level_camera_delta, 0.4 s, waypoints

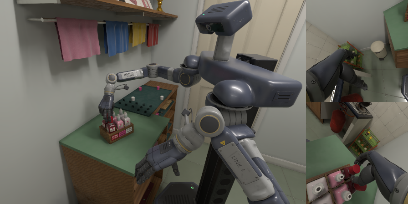R -241 514 788, 1 100 0, -11 0 -99, 39, tips 15 20 124, 24 74 125, 7 74 125, -10 40 66, -22 39 60. L 34 413 328, 0 100 0, 100 0 5, 96, tips 15 12 123, 21 -106 124, 4 -106 125, -13 -107 122, -28 -104 102. Base. Camera 678, 2 45 89, 100 -4 0

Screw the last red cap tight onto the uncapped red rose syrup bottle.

R500501500500402501499t500500500i500500500m500500500l500500500 L500500500 B500500500
